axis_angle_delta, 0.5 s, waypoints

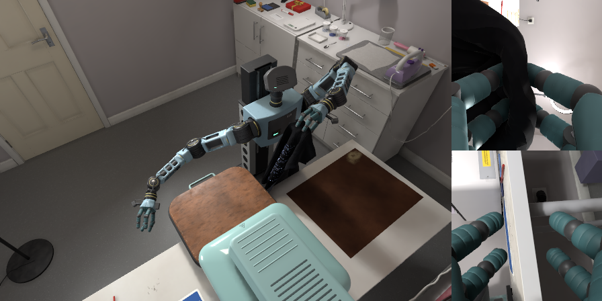R 192 -890 749, 77 -60 -21, -17 13 -98, 37, tips 19 -26 131, 19 26 131, -19 26 131, -19 -26 131. L 384 -145 1131, 9 -98 -20, 2 -20 98, 1, tips 18 0 128, 19 -16 129, -19 -18 130, -19 0 128. Camera 995 -825 1991, -59 31 -74, 53 85 -7

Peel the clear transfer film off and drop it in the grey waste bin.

right position: 0.0 0.0 5.2; index: 0.0 0.0 0.0; middle: 0.0 0.0 0.0; ring: 0.0 0.1 0.0
left position: 0.0 0.0 5.3; gripper: 0.0; thumb: 0.0 -1.5 -0.9; index: 0.0 2.8 -1.5; middle: 0.0 2.9 -1.6; ring: 0.0 -2.5 -1.8
